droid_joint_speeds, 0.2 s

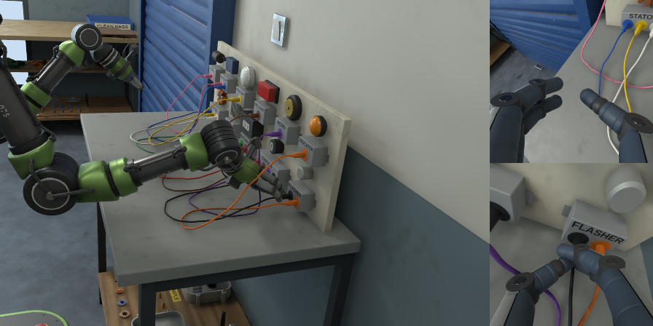R joints 7 16 95 36 -81 46, 718 -227 49, 82 -7 -57, 21 -89 40, 0, tips 0 -1 143, 12 -7 142, -12 10 148. L joints 16 -7 144 12 -91 84, 478 377 159, 52 64 -57, 50 -77 -40, 19, tips 0 19 145, 12 -18 147, -12 -18 146. Torso joints 547. Base. Camera 229 -1190 580, 35 85 -39, 93 -34 9

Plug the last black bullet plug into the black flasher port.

[0.01, 0.00, -0.03, 0.01, 0.04, -0.04, 1.00, 0.000, -0.163, 0.087, 0.000, 0.144, 0.060, 0.000, 0.140, 0.062, 0.00, 0.00, 0.00, 0.00, 0.00, 0.00, 0.84, 0.000, 0.000, 0.000, 0.000, 0.000, 0.000, 0.000, 0.000, 0.000, 0.000, 0.000, 0.000, 0.00]
